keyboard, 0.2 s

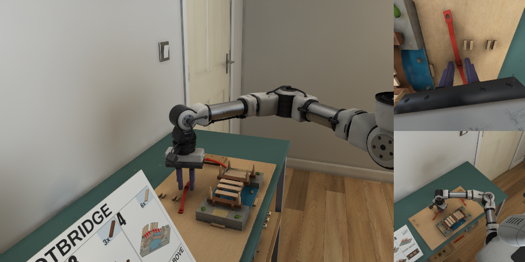R -45 485 819, 0 100 0, -99 0 16, 25. Base. Camera 529, -1 35 94, 100 3 0

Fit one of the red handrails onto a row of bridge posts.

> d1 f1
